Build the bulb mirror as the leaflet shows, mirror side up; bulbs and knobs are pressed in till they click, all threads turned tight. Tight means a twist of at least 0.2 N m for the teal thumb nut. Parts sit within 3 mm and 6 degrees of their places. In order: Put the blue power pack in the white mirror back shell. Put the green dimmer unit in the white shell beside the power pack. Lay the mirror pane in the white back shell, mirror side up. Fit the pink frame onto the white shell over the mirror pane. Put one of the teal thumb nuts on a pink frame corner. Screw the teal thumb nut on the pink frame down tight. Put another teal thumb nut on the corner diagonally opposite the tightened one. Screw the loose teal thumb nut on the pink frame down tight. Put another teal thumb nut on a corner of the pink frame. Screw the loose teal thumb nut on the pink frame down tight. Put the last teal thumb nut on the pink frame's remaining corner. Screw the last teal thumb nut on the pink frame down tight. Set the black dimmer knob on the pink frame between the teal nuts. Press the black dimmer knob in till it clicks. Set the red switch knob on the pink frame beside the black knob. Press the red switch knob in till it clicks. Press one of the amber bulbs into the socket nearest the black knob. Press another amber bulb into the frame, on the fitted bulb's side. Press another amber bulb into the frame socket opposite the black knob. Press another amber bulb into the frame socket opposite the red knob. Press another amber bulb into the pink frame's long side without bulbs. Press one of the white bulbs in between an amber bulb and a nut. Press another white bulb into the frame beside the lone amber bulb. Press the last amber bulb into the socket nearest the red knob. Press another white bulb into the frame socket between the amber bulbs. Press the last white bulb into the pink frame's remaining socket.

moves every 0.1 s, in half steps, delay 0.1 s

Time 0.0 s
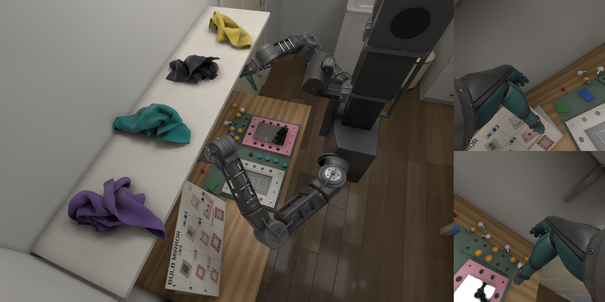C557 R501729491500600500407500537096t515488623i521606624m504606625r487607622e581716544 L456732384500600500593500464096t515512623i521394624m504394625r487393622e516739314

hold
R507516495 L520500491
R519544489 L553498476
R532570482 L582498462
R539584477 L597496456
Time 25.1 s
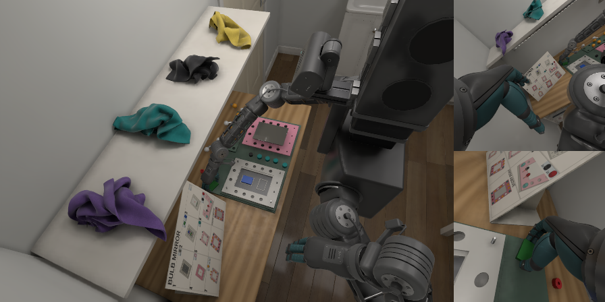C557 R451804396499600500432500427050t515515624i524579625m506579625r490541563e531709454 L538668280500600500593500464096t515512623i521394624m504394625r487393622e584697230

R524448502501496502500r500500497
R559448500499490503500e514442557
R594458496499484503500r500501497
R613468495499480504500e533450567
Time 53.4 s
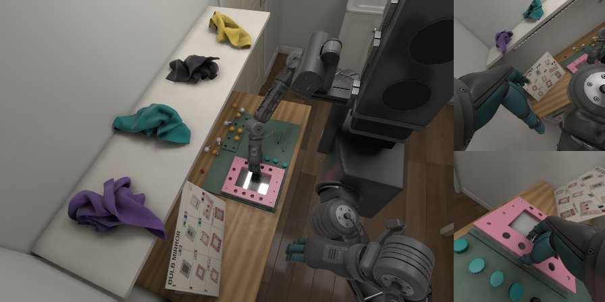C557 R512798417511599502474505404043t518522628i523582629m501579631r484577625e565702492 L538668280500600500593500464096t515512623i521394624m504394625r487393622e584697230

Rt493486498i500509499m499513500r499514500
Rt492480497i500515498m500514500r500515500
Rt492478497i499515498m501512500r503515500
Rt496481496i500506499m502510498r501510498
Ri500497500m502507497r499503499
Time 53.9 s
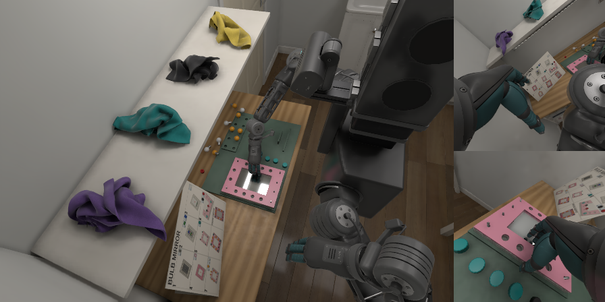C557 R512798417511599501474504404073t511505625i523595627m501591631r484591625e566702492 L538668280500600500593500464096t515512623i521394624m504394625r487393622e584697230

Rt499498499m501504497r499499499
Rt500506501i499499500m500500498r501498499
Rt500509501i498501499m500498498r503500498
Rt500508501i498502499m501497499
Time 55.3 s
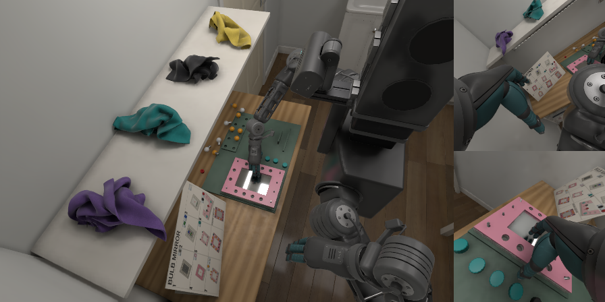C557 R512798417511599501474504404090t512496624i523602625m505600626r488560611e565702492 L538668280500600500593500464096t515512623i521394624m504394625r487393622e584697230

hold
Rr500500494
R502498499t500510502i500495501m500494500
R505478502500496500500t500517502i500488501m500488500
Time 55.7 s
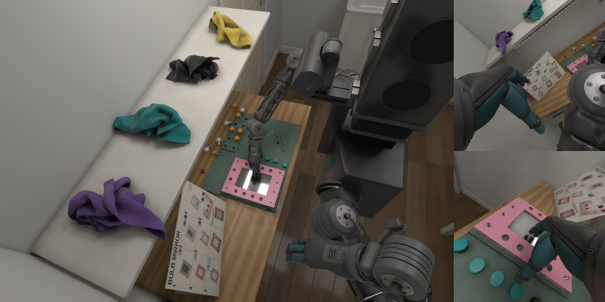C557 R512798417511599501474504404096t515488623i523606624m506606626r490540569e565702492 L538668280500600500593500464096t515512623i521394624m504394625r487393622e584697230

R513462506499490503500t500516501i500487501m500489500e513476512
R532474518496472506500t500511500i500489500m500489500
R556500531495454508500t499510500i500490500m500488500
R571516536495444510500t499514500i500490500m500488500
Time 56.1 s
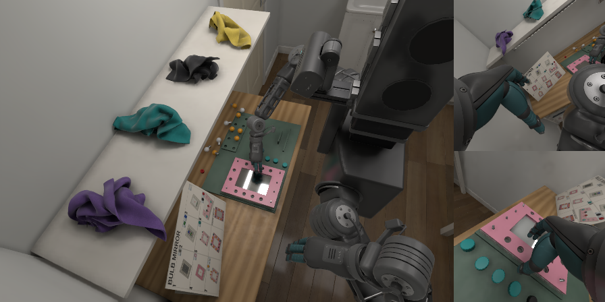C557 R514793418509600501479503402074t516504625i523592626m506595626r490540567e569699494 L538668280500600500593500464096t515512623i521394624m504394625r487393622e584697230

R568516535495444510500t500512500i500490500m500488500
R560514529497450510500t500503500i500490500m500489500e527500509
R547512525498460507500t500502500i500495500m500495500e517496507
R527506516499478504500t500500499i500499500
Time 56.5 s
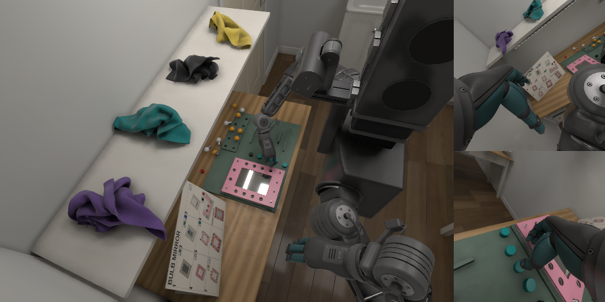C557 R528796425502600500518500402046t515518625i523580626m506580626r490540567e577701497 L538668280500600500593500464096t515512623i521394624m504394625r487393622e584697230

Rt501509498i500496499m500497499r500501498
Rt500501500i500498500m500498500r500501499
Rt500506499i500495499m500496499r500500499
R502504499t500497501i501500500m501500500r500500501
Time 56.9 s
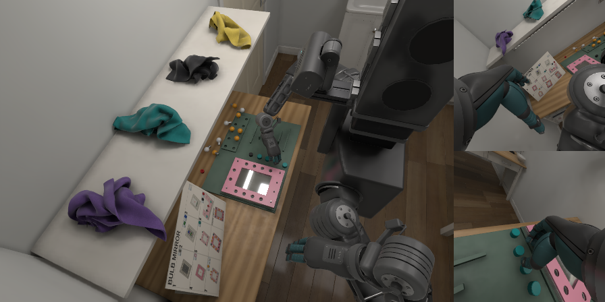C557 R533797427499600500531500405036t515522624i523574625m506574625r490540565e579700498 L538668280500600500593500464096t515512623i521394624m504394625r487393622e584697230

R508518499i500501500
R516530496501500497500
R514534497t500499500i500501500
R506530500500500500500
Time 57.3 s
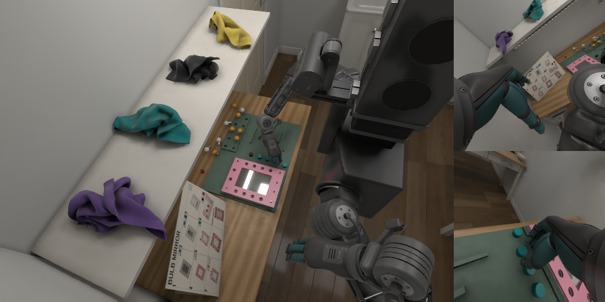C557 R534800427500600500531500405039t515520625i524574625m507574625r490540566e579702498 L538668280500600500593500464096t515512623i521394624m504394625r487393622e584697230

R503518501
hold
hold
R500500500t500505500i500495500m500495500
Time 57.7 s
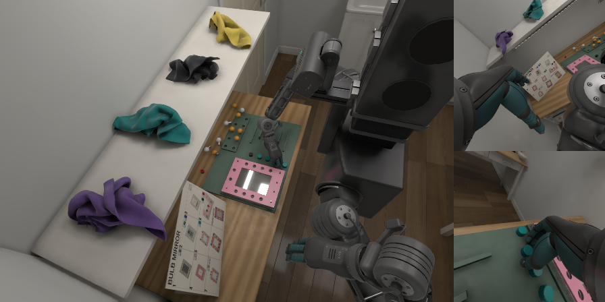C557 R535804427500600500531500405039t515520624i524574625m507574625r490540566e578704497 L538668280500600500593500464096t515512623i521394624m504394625r487393622e584697230

hold
Rt500505500i500495500m500495500
Rt500504500i500495500m500495500
Rt500504500i500495500m500495500
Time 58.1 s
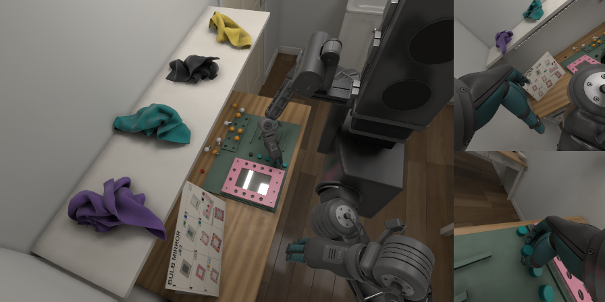C557 R535804427500600500531500405028t515525624i524568625m507568625r490540566e578704497 L538668280500600500593500464096t515512623i521394624m504394625r487393622e584697230

Rt500504500i500495500m500495500
Rt500504500i500495500m500495500
Rt499500500i500495500m499500500
Rt500502499i500499499m499499499
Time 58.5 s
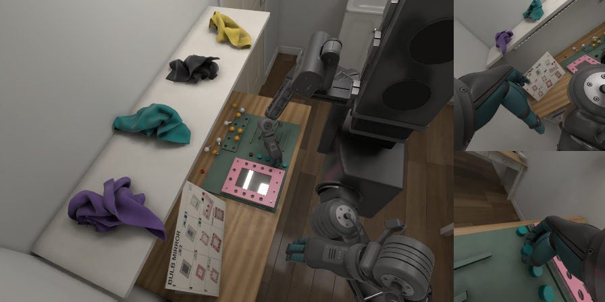C557 R535804427500600500531500405021t516528625i524563626m507564625r490540566e578704497 L538668280500600500593500464096t515512623i521394624m504394625r487393622e584697230

Rt500509498i499498499m500497499r500500498
Rt501512497i499497499m500495498r500500497
Ri499496499r500500497
R500496500i499495499m500494498r500500497
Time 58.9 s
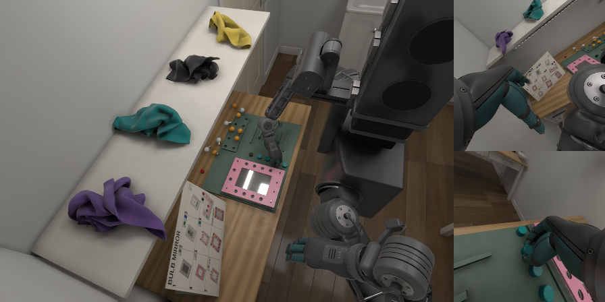C557 R535804427500600500531500405019t515530624i524563625m506564625r490541564e578704497 L538668280500600500593500464096t515512623i521394624m504394625r487393622e584697230

R501474497500494500500r500500497
R500452494500486500500r500500497
R501452480500466500500r500500497e471480496
R504468471500444500500e442490481
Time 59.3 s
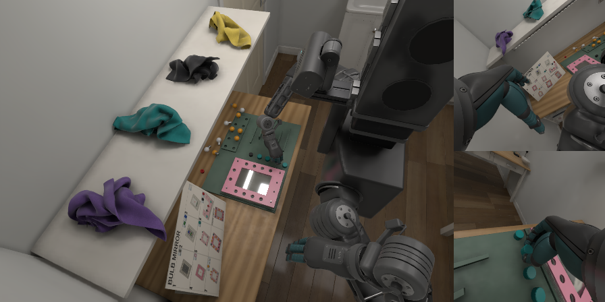C557 R535798426499600500538501408018t515530624i524563625m507563625r490541560e578702498 L538668280500600500593500464096t515512623i521394624m504394625r487393622e584697230

R504482464500434500500t501510497i499495498r500501497e428498471
R504486464500432500500e426500465
R506488464502432499500
R506486464502434499500r500501499
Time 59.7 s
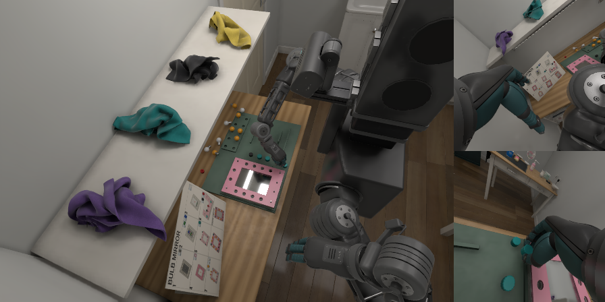C557 R537794419499600500577501436018t515530624i523562625m507563625r490542557e565701492 L538668280500600500593500464096t515512623i521394624m504394625r487393622e584697230

R506486464499434498500
R506486464499432498500t501512497m499493498r500501499e430496447
R504488464500432500500e429494440
R505490466502436499500e438496442
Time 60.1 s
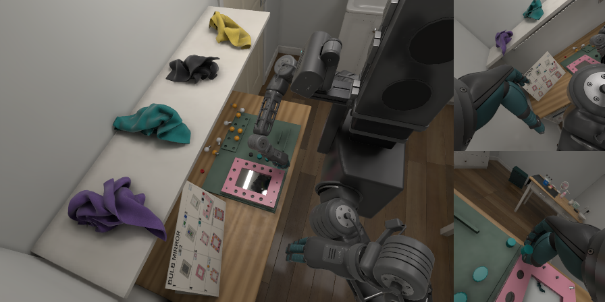C557 R538791412500600500596500474018t515530624i523562625m506563625r490542556e551701483 L538668280500600500593500464096t515512623i521394624m504394625r487393622e584697230

R506506475502448499500t502513497i499494499m500493497e454506451
R504520482500464500500t502514496e468512458
R503518490500482500500i499493498
Rt501514496
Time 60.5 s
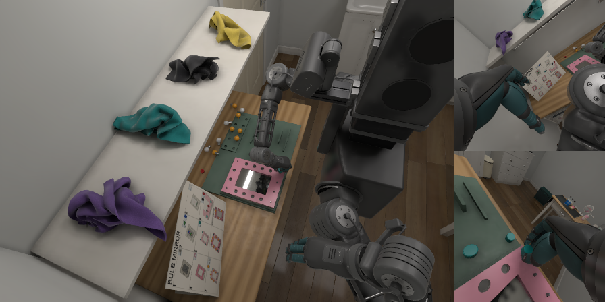C557 R539793406499600500599500514018t516530624i523562626m506563625r490543556e540702472 L538668280500600500593500464096t515512623i521394624m504394625r487393622e584697230

hold
hold
R500504500t500509498i500496499m500495498
R500506500
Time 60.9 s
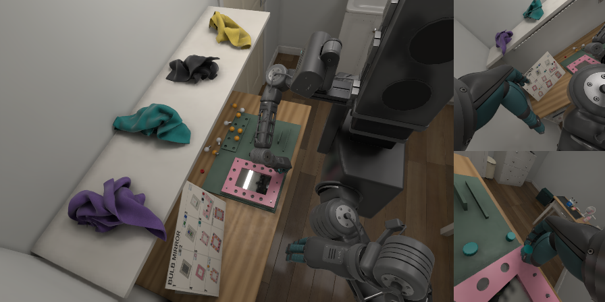C557 R539793406499600501599501514018t516530624i523562625m506563625r490543556e540702471 L538668280500600500593500464096t515512623i521394624m504394625r487393622e584697230

R500508500
R498510501
R498512501
R500512500
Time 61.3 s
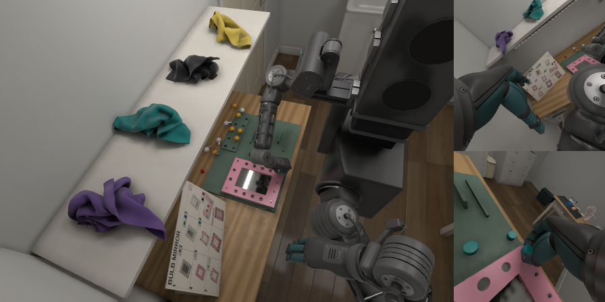C557 R538795406499600501599501514018t516529624i524562625m506563625r490543556e540703471 L538668280500600500593500464096t515512623i521394624m504394625r487393622e584697230

R500510500
R500510500
hold
R500502500
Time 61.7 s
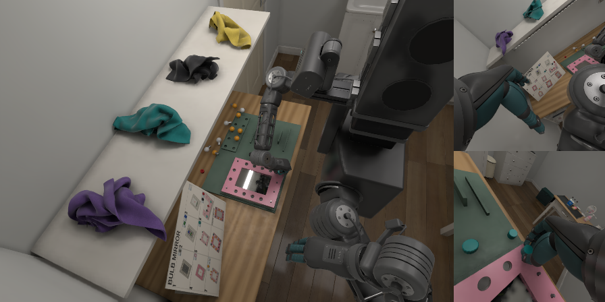C557 R539797406499600500599501514018t516529624i524562625m506562625r490543556e540704470 L538668280500600500593500464096t515512623i521394624m504394625r487393622e584697230

Rt501512497m500494498
Rt501513496i499495498
Rt501514496i499494498m499493497
R500502500500502500500
R497502499500506500500
R497500499500518500500
R498500501498536501500
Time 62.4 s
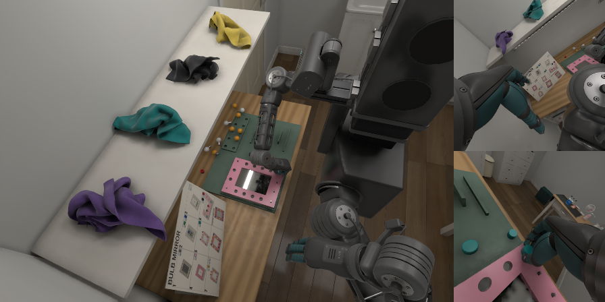C557 R538797406499600501599500511017t516530624i524562625m506563625r490543556e540705470 L538668280500600500593500464096t515512623i521394624m504394625r487393622e584697230

R500502500498566501500e542504544
R500502500500594500500
R500502500500606500500
R500502500500610500500e584500567
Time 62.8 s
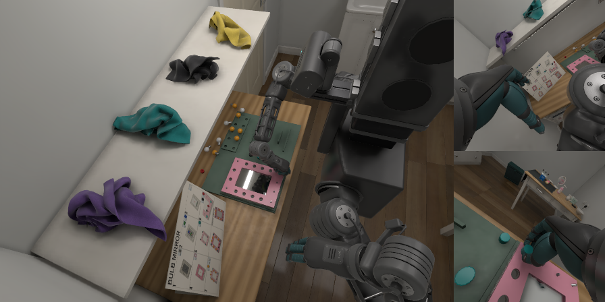C557 R538797406500600501591501460017t515530624i524562625m506563625r490543556e548706479 L538668280500600500593500464096t515512623i521394624m504394625r487393622e584697231

R500500500498610501500
R498500501498610501500
R500502500500604500500e585492546
R500502500500598500500
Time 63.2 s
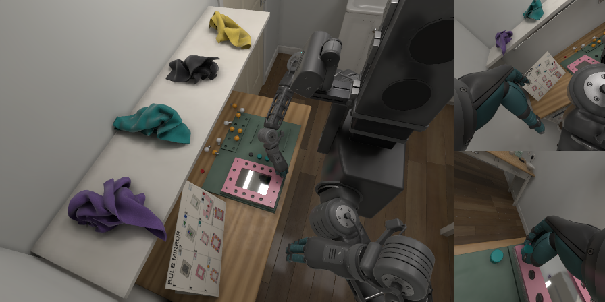C557 R539797406500600500535500406017t515530624i524562625m506563625r490543556e567706492 L538668280500600500593500464096t515512623i521394624m504394625r487393622e584697230

R500500500498590501500e588516526
R500500500498582501500e604542516
R500500500501578502500e602550506
R500502500501576502500
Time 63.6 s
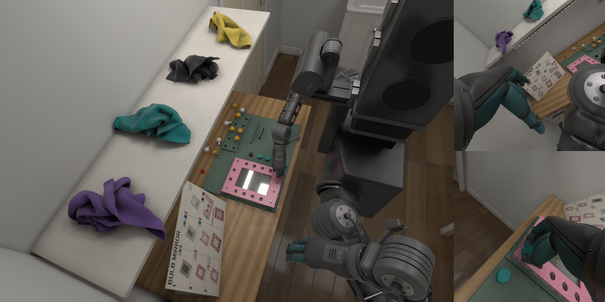C557 R539797406500600500473500404017t515530624i524562625m506563625r490543556e585709497 L538668280500600500593500464096t515512623i521394624m504394625r487393622e584697230

R502502499500578500500
R502502499500580500500
R502502499500586500500
R500500500501592502500
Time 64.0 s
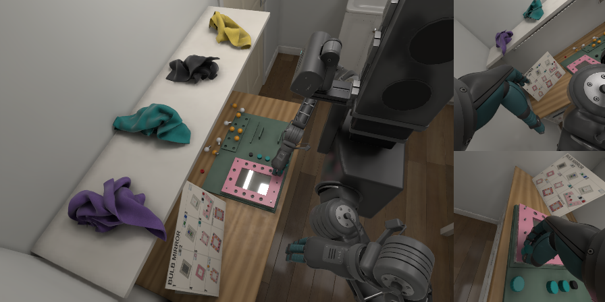C557 R539797406500600500426500433017t515530624i524562625m506563625r490543556e601718496 L538668280500600500593500464096t515512623i521394624m504394625r487393622e584697230

R500502500501600502500
R500502500500606500500e521582441
R500500500502610499500
R500500500502610499500
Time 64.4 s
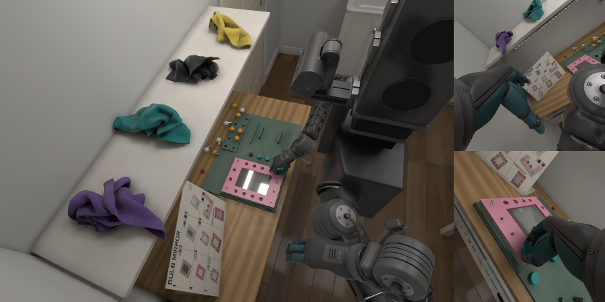C557 R539797406500600499400500500017t515530624i524562625m506563625r490543556e610732487 L538668280500600500593500464096t515512623i521394624m504394625r487393622e584697230

R499502498502610499500e496596395
R499502498502608499500
R501500497502578499500
R502500499501536497500
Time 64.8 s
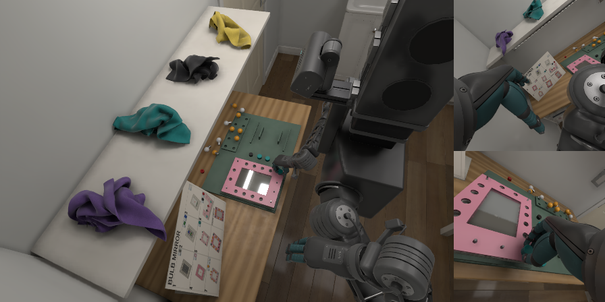C557 R539797406499600499429499570017t515530624i524562625m506563625r490543556e610751466 L538668280500600500593500464096t515512623i521394624m504394625r487393622e584697230

hold
hold
R502500499502496499500t501509498i499496499m500495498
R502500499500494500500t500502500i500499500m500499500
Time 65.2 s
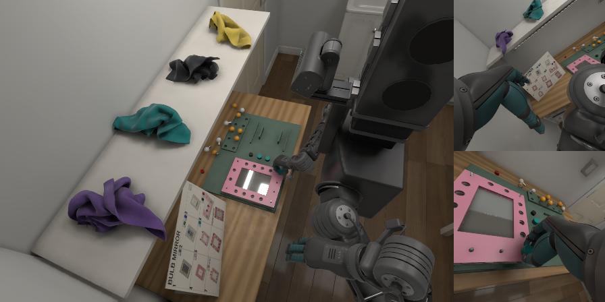C557 R539797406499600500434500575017t515530624i524562625m506563625r490543556e610754461 L538668280500600500593500464096t515512623i521394624m504394625r487393622e584697230

R502500499500482500500t500498500i500501500m500501500
R502500499500464500500t500496500i500503500m500504500
R500502500500432500500i500503500e498448575
R500502500500404500500t500498500
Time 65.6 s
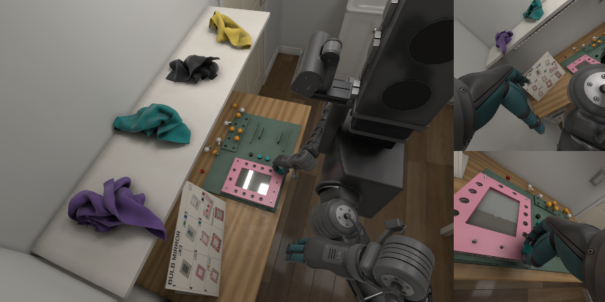C557 R539797406499600500421499561024t516527624i524565625m506566625r490543556e610752465 L538668280500600500593500464096t515512623i521394624m504394625r487393622e584697230

R499500504500390500500
R503498501498388501500i500501500r500499503
R500498500497386499500r500499505e485400582
R500498500497388499500t499500500i499501500r500499506
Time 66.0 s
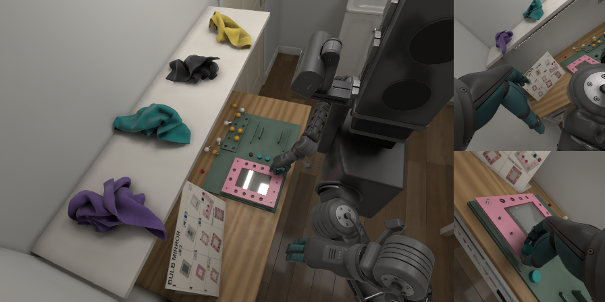C557 R539797406500600501400500497026t516526624i524566625m506567625r490542556e610735485 L538668280500600500593500464096t515512623i521394624m504394625r487393622e584697230

R497498503498398501500m501501500r500499506
R498498501496410501500i500501500r500499505
R498498501497416499500r500499503
R496498501497420499500
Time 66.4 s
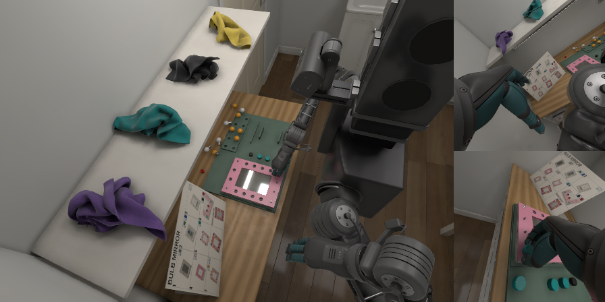C557 R539797406499600501433500425027t515525624i524567625m506568625r490541565e603719495 L538668280500600500593500464096t515512623i521394624m504394625r487393622e584697230

R496498499498422501500r500500501e419456510
R496500499498420501500
R496500499499416498500e408468493
R497500499499412498500
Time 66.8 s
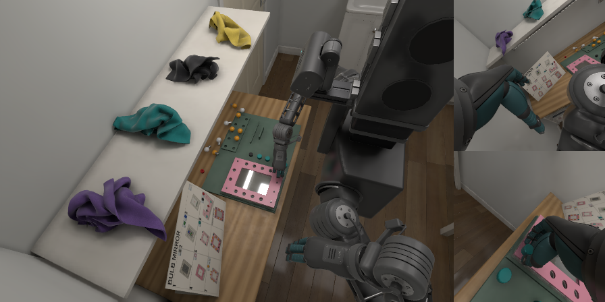C557 R539797407499600500485500401027t515525624i524568626m507568625r490540566e587710497 L538668280500600500593500464096t515512623i521394624m504394625r487393622e584697230

R497500499500404500500
R499500498499394498500
R497498499501388497500e399504450
R499498496502386499500
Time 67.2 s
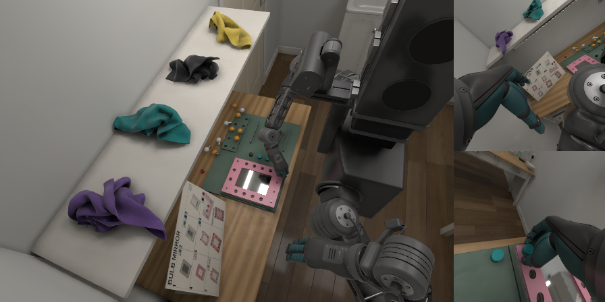C557 R538797407499600500553500415027t515525624i524568626m507568625r490540566e570709492 L538668280500600500593500464096t515512623i521394624m504394625r487393622e584697230

R499498498500386500500
R499500498502386499500e408496429
R497500499502386499500
R497500499502390499500
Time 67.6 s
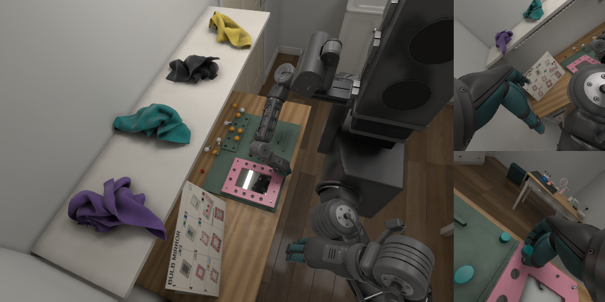C557 R538797406499600499598501482027t515525624i524568626m507568625r490540566e551710480 L538668280500600500593500464096t515512623i521394624m504394625r487393622e584697230

R500500500502424499500e451490447
R500498500503466501500
R498498501
hold
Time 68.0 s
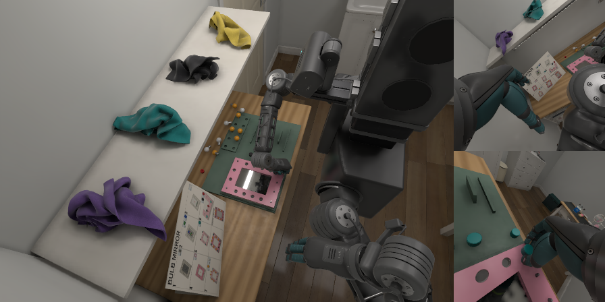C557 R538797406499600500597501526027t515525624i524568626m507568625r490540566e540707469 L538668280500600500593500464096t515512623i521394624m504394625r487393622e584697230

hold
hold
R500500500500502500500t500505500i500494500m500495500
R500500500500506500500
R500500500500518500500t500505500i500494500m500495500
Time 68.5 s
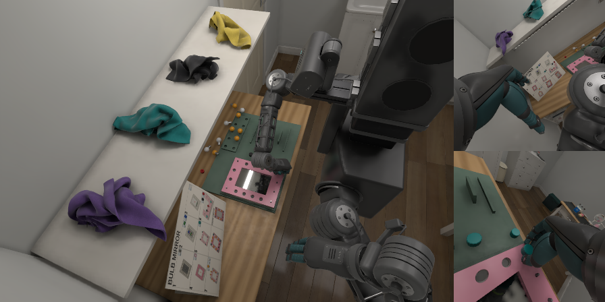C557 R538797406499600500597501525022t515528624i524565626m507565625r490540566e540708469 L538668280500600500593500464096t515512623i521394624m504394625r487393622e584697230

R500500500500536500500t501500500i499499500m500498500
R500502500500568500500t501505499i499496499m500498499
R501502502500596500500t502511497i498494498m499496498r500500497e562508560
R499500504500610500500t502514496i499492497m499495497
